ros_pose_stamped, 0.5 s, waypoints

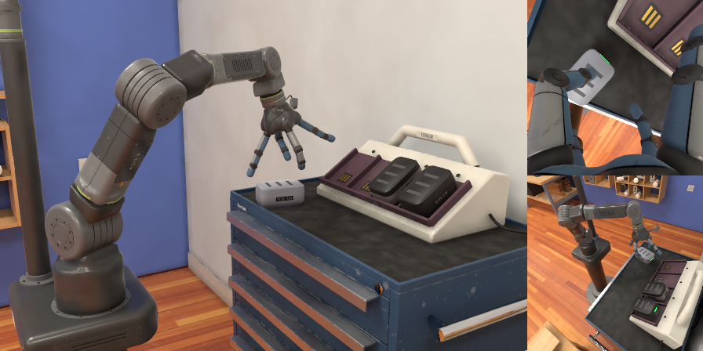R 540 22 1083, 33 -5 -94, -19 -98 -2, 76, tips 0 -46 147, 111 0 132, 1 46 146, -115 0 129. Camera -188 -1148 1407, 47 85 -25, 88 -48 -1
pose: {position: {x: 0.5404, y: 0.0224, z: 1.0834}, orientation: {x: 0.981, y: -0.097, z: 0.168, w: 0.009}}
gripper: {position: 0.0763}
thumb: {thumb_x: 0.0000, thumb_y: -0.0464, thumb_z: 0.1469}
index: {index_x: 0.1112, index_y: 0.0000, index_z: 0.1321}
middle: {middle_x: 0.0006, middle_y: 0.0459, middle_z: 0.1464}
ring: {ring_x: -0.1146, ring_y: 0.0000, ring_z: 0.1291}

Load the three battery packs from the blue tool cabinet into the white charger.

pose: {position: {x: 0.5266, y: 0.0648, z: 1.0600}, orientation: {x: 0.983, y: -0.108, z: 0.145, w: 0.015}}
gripper: {position: 0.0759}
index: {index_x: 0.1147, index_y: 0.0000, index_z: 0.1288}
middle: {middle_x: 0.0005, middle_y: 0.0456, middle_z: 0.1464}
ring: {ring_x: -0.1138, ring_y: 0.0000, ring_z: 0.1300}
